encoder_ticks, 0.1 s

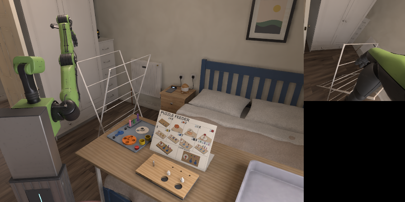R joints 126 -7 24 -113 7, 592 -81 685, 0 0 -100, 100 0 0, 96, tips 15 -12 123, 21 106 124, 4 106 125, -13 107 122. Torso joints 696. Base. Camera -1023 -581 995, 90 -5 -44, -7 -100 -2
3485,1971,2318,761,2124,96,15,-12,123,21,106,124,4,106,125,-13,107,122,696,0,0,2048

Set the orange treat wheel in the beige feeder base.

3481,1973,2329,755,2123,96,15,-12,123,21,106,124,4,106,125,-13,107,122,696,0,0,2012
